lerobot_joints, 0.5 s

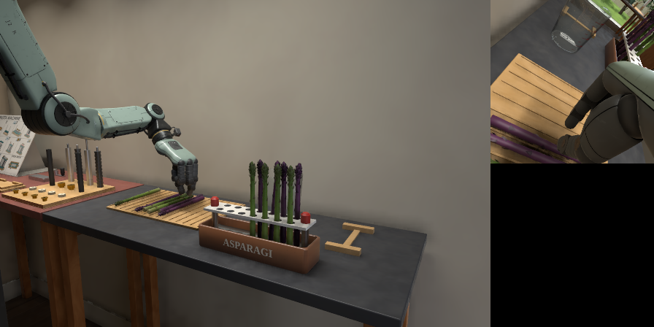R joints 29 20 73 141 100 -82, 455 -363 67, -3 -3 -100, -66 -75 4, 3, tips 19 40 149, 21 72 150, 8 52 90, -14 48 80. Torso joints 771. Base. Camera -639 -500 354, 98 -5 -18, -5 -100 0
{"j1.pos": 29.4, "j2.pos": 19.5, "j3.pos": 72.9, "j4.pos": 141.3, "j5.pos": 99.6, "j6.pos": -82.0, "grip.pos": 3, "thumb_x.pos": 19.4, "thumb_y.pos": 39.9, "thumb_z.pos": 148.8, "index_x.pos": 21.3, "index_y.pos": 72.3, "index_z.pos": 150.0, "middle_x.pos": 7.8, "middle_y.pos": 52.5, "middle_z.pos": 90.0, "ring_x.pos": -13.5, "ring_y.pos": 48.5, "ring_z.pos": 79.8, "t1.pos": 771.1, "forward.pos": 0.0, "left.pos": 0.0, "turn_left.pos": 0.0}

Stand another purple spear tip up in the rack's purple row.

{"j1.pos": 29.3, "j2.pos": 17.4, "j3.pos": 73.6, "j4.pos": 141.6, "j5.pos": 98.4, "j6.pos": -81.0, "grip.pos": 3, "thumb_x.pos": 19.5, "thumb_y.pos": 40.1, "thumb_z.pos": 148.8, "index_x.pos": 21.2, "index_y.pos": 72.7, "index_z.pos": 150.0, "middle_x.pos": 7.6, "middle_y.pos": 52.3, "middle_z.pos": 90.3, "ring_x.pos": -13.5, "ring_y.pos": 48.4, "ring_z.pos": 79.0, "t1.pos": 771.0, "forward.pos": 0.0, "left.pos": 0.1, "turn_left.pos": 0.0}
